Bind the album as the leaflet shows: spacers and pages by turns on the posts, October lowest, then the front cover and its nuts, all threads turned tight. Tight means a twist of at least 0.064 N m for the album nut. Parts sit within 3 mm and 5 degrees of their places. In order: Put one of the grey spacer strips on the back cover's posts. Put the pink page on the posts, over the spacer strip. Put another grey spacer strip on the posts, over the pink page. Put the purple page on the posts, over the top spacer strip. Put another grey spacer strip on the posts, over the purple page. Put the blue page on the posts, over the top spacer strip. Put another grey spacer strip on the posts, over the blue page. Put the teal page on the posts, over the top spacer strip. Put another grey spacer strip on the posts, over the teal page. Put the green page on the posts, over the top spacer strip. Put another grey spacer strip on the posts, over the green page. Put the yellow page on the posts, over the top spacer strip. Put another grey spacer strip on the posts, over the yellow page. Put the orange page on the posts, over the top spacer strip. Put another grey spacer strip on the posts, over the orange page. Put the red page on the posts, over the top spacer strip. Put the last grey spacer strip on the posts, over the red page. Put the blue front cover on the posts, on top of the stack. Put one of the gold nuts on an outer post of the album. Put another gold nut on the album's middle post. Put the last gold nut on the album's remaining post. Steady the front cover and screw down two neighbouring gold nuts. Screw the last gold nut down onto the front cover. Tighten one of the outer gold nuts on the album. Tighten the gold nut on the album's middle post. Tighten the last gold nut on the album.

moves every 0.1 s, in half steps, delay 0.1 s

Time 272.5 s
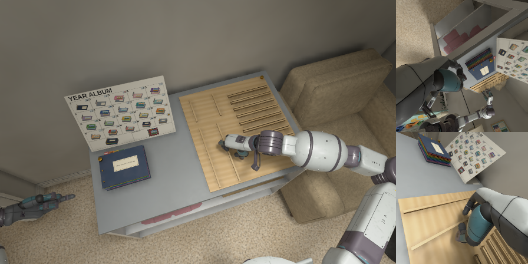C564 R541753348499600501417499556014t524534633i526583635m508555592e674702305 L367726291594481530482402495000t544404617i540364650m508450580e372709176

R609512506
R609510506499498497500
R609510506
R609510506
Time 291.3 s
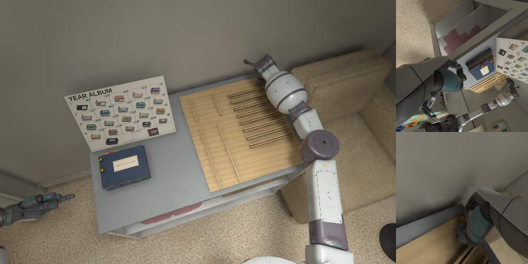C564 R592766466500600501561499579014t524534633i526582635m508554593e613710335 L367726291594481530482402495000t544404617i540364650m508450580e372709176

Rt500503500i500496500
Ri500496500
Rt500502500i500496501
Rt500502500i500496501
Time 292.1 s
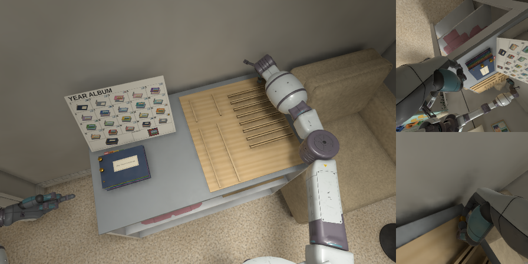C564 R592766466500600501561499579006t524539633i527575635m509554593e613710335 L367726291594481530482402495000t544404617i540364650m508450580e372709176

hold
Rt500505499i500496499m500500496
Rm500500496
Rt500502500i500497500m500500496
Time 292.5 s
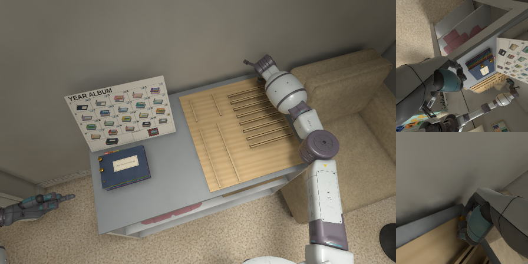C564 R592767466500600501561499579003t524540632i527574634m509553588e613710335 L367726291594481530482402495000t544404617i540364650m508450580e372709176

Rt500501500i500499500m500500496
Rm500501497
R500502500
Rm500501500
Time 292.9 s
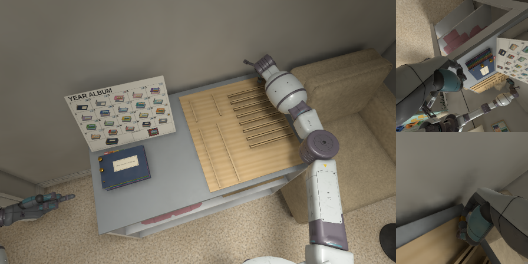C564 R592766466500600501561499579004t524540633i527574635m509554583e613710335 L367726291594481530482402495000t544404617i540364650m508450580e372709176

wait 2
R500480500500498500500e504484499
R496460499500496500500e506472500
R475448482500488500500t501503499i501497499m500500501
R450452463500480500500
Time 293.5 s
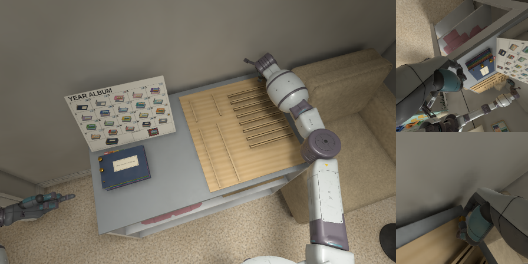C564 R591763466500600501560499580005t524540633i527574635m509555583e614707334 L367726291594481530482402495000t544404617i540364650m508450580e372709177

R433466446500476500500
R420478439499476502500i500497499m500500499
R413488434499476502500t501504499i500496499m500500498e538486490
R411490434497478501500t500504498m500501497
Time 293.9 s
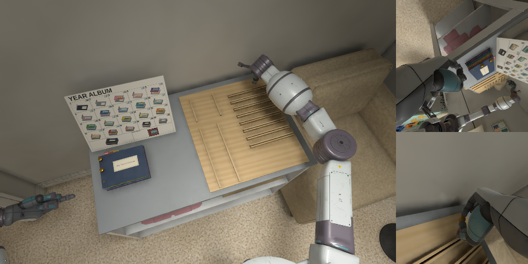C564 R578755455501600502547498588004t524540633i527574635m509555584e626704332 L367726291594481530482402495000t544404617i540364650m508450580e372709176

R412492432497478501500t501505498i501495498m500501497
R412494432497478501500
R411494434497478501500t501505498m500500498e505492498
R411494434497476501500t501506498i501494498e500490500
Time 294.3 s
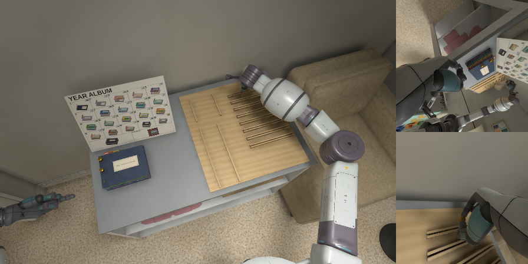C564 R560754441501600502532498595004t524540633i527573635m509556580e630702330 L367726291594481530482402495000t544404617i540364650m508450580e372709176

R410492431497476501500e498492499
R412492432497478501500e490498503
R411492434499478502500e485498505
R411496434497478501500e481496506
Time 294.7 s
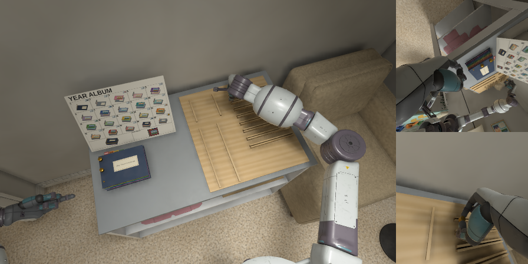C564 R541752427501600502516498599004t524540633i527573635m509556579e630700330 L367726291594481530482402495000t544404617i540364650m508450580e372709176

R411494434497478501500e479494505
R412492432499476502500e476492506
R414494432500476500500t501505498i501495498
R411494434498478499500i501496498
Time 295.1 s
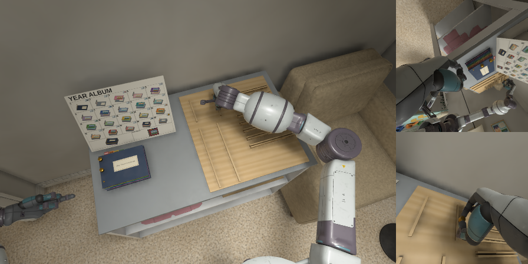C564 R522751412500600502499498600004t524540633i527573636m509556579e625699331 L367726291594481530482402495000t544404617i540364650m508450580e372709176

R411494434497478501500t500504498e461494509
R414496432497478501500t500503499i500498499m500500501e463494508
R414492432499478502500i500497498m500499503e459496508
R414494432500478500500t501503499e457498508
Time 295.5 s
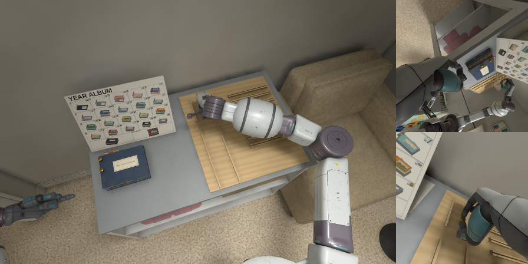C564 R504750398500600501483499598004t524540633i527573636m509556579e618698333 L367726291594481530482402495000t544404617i540364650m508450580e372709177

R413492434500478500500m500500503e453492506
R411494434499478502500m500500502e449496507
R413492434499478502500e447498506
R414494432500478500500i500497499e443498505
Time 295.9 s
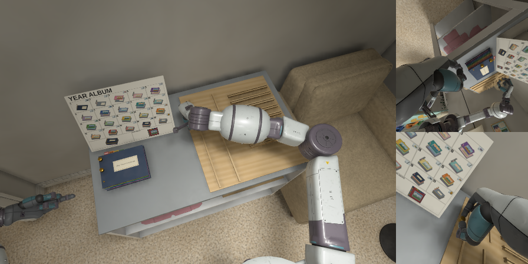C564 R485748384500600501467499594004t524540633i527573635m509555583e607697335 L367726291594481530482402495000t544404617i540364650m508450580e372709176

R412492432500476500500e444496503
R412494432497476501500e440496501
R414494432497478501500e436498500
R414492432500478500500e437500498
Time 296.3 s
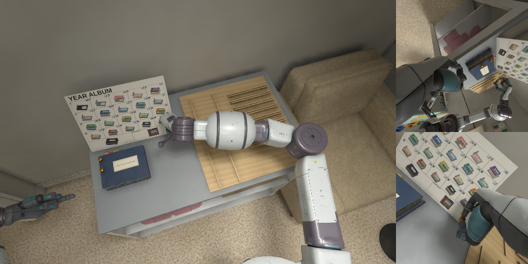C564 R466747369500600501451499587004t524540633i527574635m509555583e595696336 L367726291594481530482402495000t544404617i540364650m508450580e372709176

R414494432500478500500e431500496
R413494434499478502500e430496494
R413492434499478502500e431500492
R414494432499478502500e429502489
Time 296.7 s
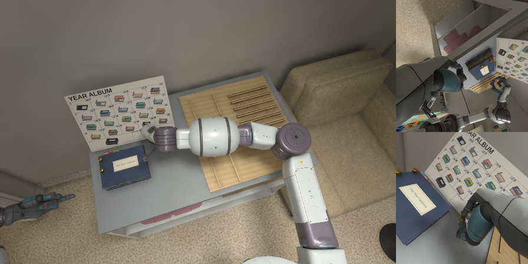C564 R448746355501600501438500578004t524540633i527574635m509555583e580696335 L367726291594481530482402495000t544404617i540364650m508450580e372709176

R414494432499478502500e428500487
R414494432502478501500e425500483
R414494432502478501500e424504481
R414494432499478502500e427500478
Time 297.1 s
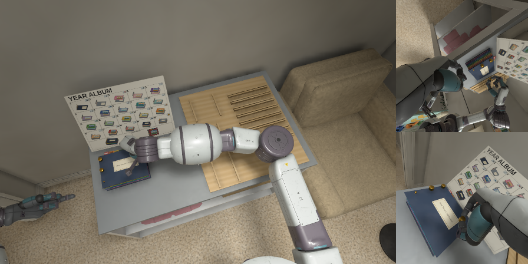C564 R429745341501600501426500567004t524540633i527574635m509555583e564696332 L367726291594481530482402495000t544404617i540364650m508450580e372709176

R414494432499478502500
R415496435499478502500i501496498
R417502436499478502500t501504499m500500499e430508470
R423508442501478503500t501505498i501495498m500501497
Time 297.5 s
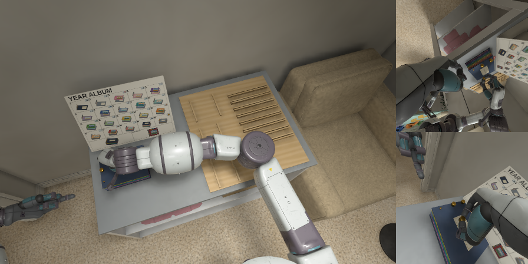C564 R411743326501600501416500554004t524540633i527573635m509555583e547696326 L367726291594481530482402495000t544404617i540364650m508450580e372709176

R444516456502480501500
R467526473499484502500t501506498i501494498m500501497
R487528489499490502500
R496522499
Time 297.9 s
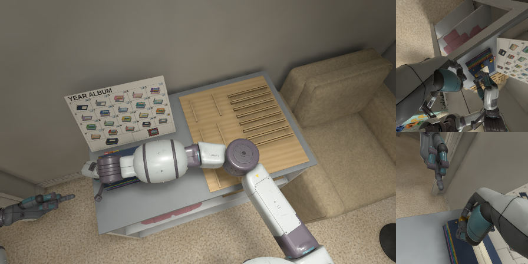C564 R398747317501600501409500541004t525540633i527573635m509556580e536699321 L367726291594481530482402495000t544404617i540364650m508450580e372709176

R500512500t500504499i500497498
Rt500503499m500499502
Ri500498499m500499503
Rm500499503
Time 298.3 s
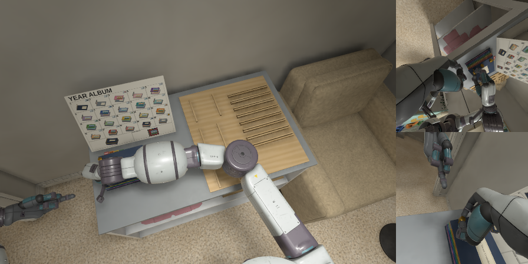C564 R397750316500600501408500539004t524540634i527573635m509556579e536702321 L367726291594481530482402495000t544404617i540364650m508450580e372709176

Rm500500502
hold
hold
R502504501
R501506503
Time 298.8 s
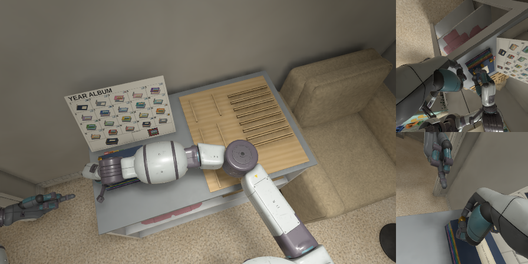C564 R397750316500600501408500539004t524540634i527574636m509555583e536702321 L367726291594481530482402495000t544404617i540364650m508450580e372709176

R501508503
R499508502
R499506502
R500504500
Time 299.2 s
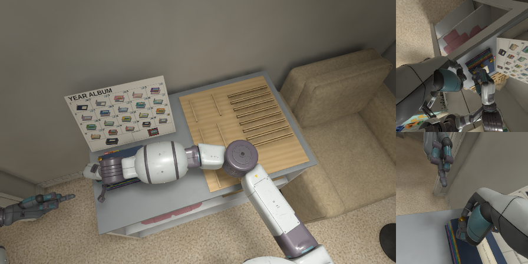C564 R398751317500600501408500539004t524540634i527574636m509555583e536703321 L367726291594481530482402495000t544404617i540364650m508450580e372709176

R500504500
R500506500
R500506500
R500506500500502500500
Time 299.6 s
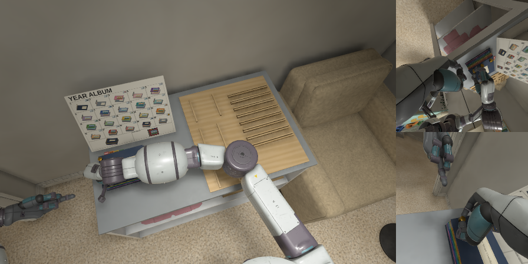C564 R398752317500600501408500539004t524540634i527574636m509555583e536703321 L367726291594481530482402495000t544404617i540364650m508450580e372709176

R500502500500512500500e501488498
R501500498500526500500
R503498499500532500500
R501500498500530500500i501496498m500500501
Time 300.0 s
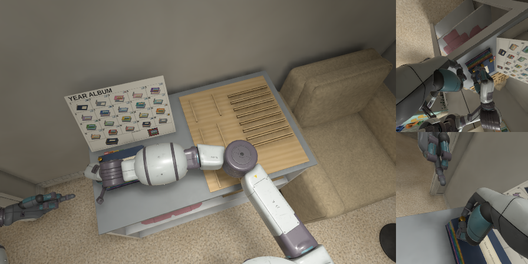C564 R398753317500600501412499547004t524540634i527574636m509555583e535702321 L367726291594481530482402495000t544404617i540364650m508450580e372709176

R500500500500520500500t501504499m500500499
Rt501505498i501495497m500500498
Rt501504498i501496498m500500497
Rt501503499i500497499m500500499
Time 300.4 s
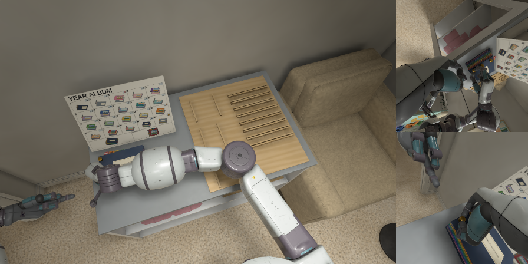C564 R398753317499600501420499560004t524540634i527573635m509555582e534701320 L367726291594481530482402495000t544404617i540364650m508450580e372709176

Rm500500501
Rm500500502
Rt501502499i501498499
Rt500501500i500499500m500500499
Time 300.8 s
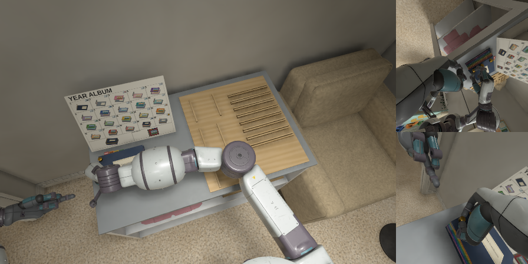C564 R398753317500600501420499560004t524539634i527573636m509555582e534701320 L367726291594481530482402495000t544404617i540364650m508450580e372709176

Rt500499500i500501500
hold
Rt500499500
Rt500499500i500501500
Rt500497500i499503500
Rt501493499i499508499m500499503
Rt500495500m500499507
Rt500498500m500500508
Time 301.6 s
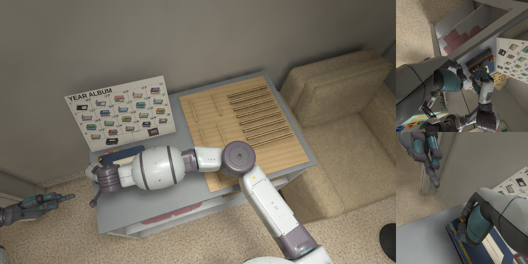C564 R398753317500600501420499560011t524535634i526578635m509555581e534701320 L367726291594481530482402495000t544404617i540364650m508450580e372709176

R500496500t500501500m500500507 L501500503
R502482501m500500505 L509502516
R507468505500502500500e504476501 L520504533
R522470521500512500500m500500502 L534504553
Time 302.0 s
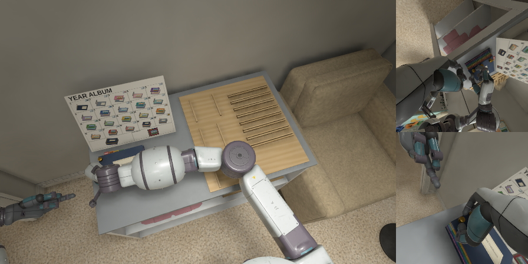C564 R398752317500600501420499560015t524533634i526583635m509554591e534700320 L367727292594481530482402495000t544404617i540364650m508450580e372709177

R538482535500522500500 L541506568
R551492546500530500500 L545510574499498502500
R557498553500534500500e534486517 L546514568
R558500551498534499500e539484516 L540518547
